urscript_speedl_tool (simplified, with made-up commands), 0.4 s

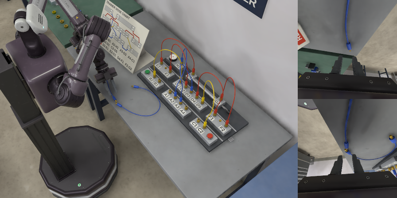R -239 1274 993, 33 74 -58, 86 0 50, 26. L -483 1274 1373, -41 81 42, -71 0 -70, 26. Base. Camera 1333, -3 80 59, 100 4 0

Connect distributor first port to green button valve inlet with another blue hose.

right: speedl(in_tool([-0.002, 0.001, 0.004, 0.00, 0.00, 0.00]), a=5)
right: rq_move(194)
left: speedl(in_tool([0.005, -0.002, -0.001, 0.00, 0.00, 0.00]), a=5)
left: rq_move(194)
set_base([0.000, 0.000, 0.000])
